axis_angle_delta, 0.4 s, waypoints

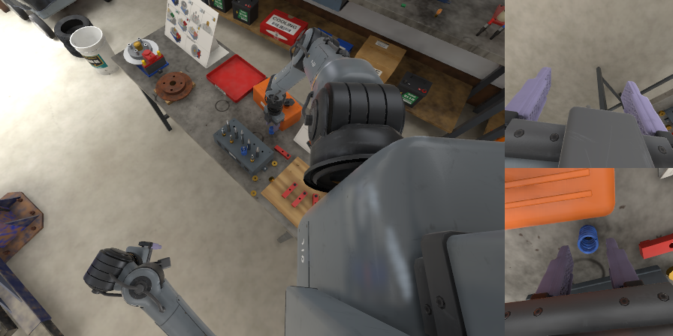R 118 -679 71, 0 1 -100, -69 72 1, 44. L 463 -8 302, 0 0 -100, 0 -100 0, 94. Base. Head -85 68. Camera 165 -57 1020, 3 -37 -93, -100 -9 0

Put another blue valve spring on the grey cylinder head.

right position: 0.0 -0.3 -2.5; rotation: -1.00 -0.09 0.00 0.5
left position: 0.0 0.0 0.0
